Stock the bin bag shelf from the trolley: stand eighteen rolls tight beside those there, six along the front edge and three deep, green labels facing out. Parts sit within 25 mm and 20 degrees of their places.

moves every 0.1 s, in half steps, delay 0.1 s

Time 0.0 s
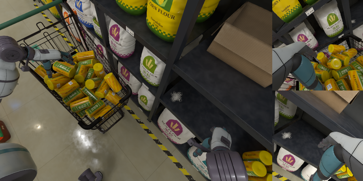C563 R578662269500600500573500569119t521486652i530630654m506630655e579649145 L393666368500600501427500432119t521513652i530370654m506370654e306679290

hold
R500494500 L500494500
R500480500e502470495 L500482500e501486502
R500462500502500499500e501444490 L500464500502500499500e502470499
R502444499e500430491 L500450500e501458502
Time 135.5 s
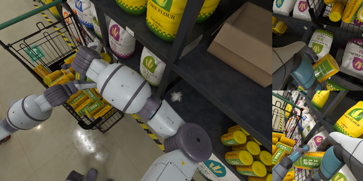C563 R452647369506598521495479598051t521521653i530593654m507592654e542620262 L448654365530478593421440512095t521500653i530384655m506385654e317683271

R537464538 L478514443499498498500e482516439
R557454545499502498500 L464522428497496495500e476522407
R574470518498502497500 L448524445492488484500
R589508470498502492500t502523496e552490447 L432522487486478469500
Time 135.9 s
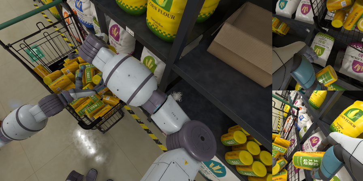C563 R461640377507598520495480598051t521521653i530593654m507592654e543616263 L442657353528479594419442511096t521501653i530384655m506384654e314686260

R599542431497502488500e567506422 L426524521481474460500
R602548422497504488500e568508412 L425522534480472456500
R600550421497504488500e562508409 L426520536480470456500
R597550420496502486500e558504407 L427522535480468456500
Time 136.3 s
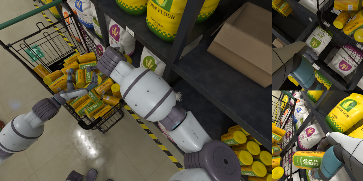C563 R485650361516597518496482598051t521521653i530593654m507592654e558616244 L423663359502490599404473499096t521501653i530384655m506384654e320694232

R594550420494502487500e553502405 L431520532480468456500
R597548420494504487500e547500404 L436520529481466458500e595528426
R598548422494504487500e543498401 L440520529481466458500e587522447
R598550422494504487500e539496402 L443520530481466458500e581518463
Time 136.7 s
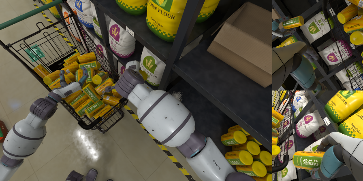C563 R506660344526595515496485599051t521521653i530593654m507591654e569616223 L408668365479507597402503478096t521501653i530384655m506384654e337699217

R595550422494502487500e533492400 L443518530481468458500e578516474
R595548422494502487500e531490400 L447516528483466456500e581514484
R597550421494504487500e524488401 L448518527483466456500e581512491
R598550422494504487500e520488402 L453518526484466458500e580510501
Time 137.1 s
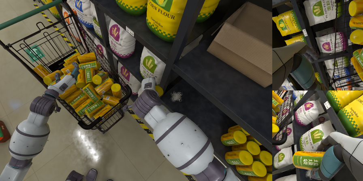C563 R528671328536593512497489599051t521521653i530593654m507591654e576615201 L395673370463529588415528455096t521501653i530384655m506384654e351702214

R596548423494504487500e515484405 L453516526482464459500e573506512
R595550422494504487500t503523496m499492499e511482407 L451518527482464459500e564506520
R595548422494504487500e508480409 L453516526484464458500e557504529
R595552422496504489500e505480411 L456520524484464458500e551504535
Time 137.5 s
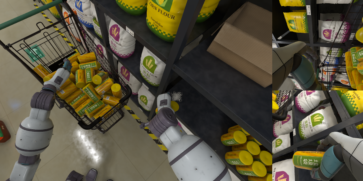C563 R549682311544589507499492600051t522521653i530593654m506591654e579611181 L384678375455552573441543432096t521501653i530384655m506384654e363703217

R598548422497502488500e501478417 L461516524484464458500e544502541
R597550421494502487500e497478422 L462516523482464459500e532502549
R597550421494504487500e495480430 L461516521483462461500e521500555
R595550422496504486500e494480436 L460518522483462461500e512500558
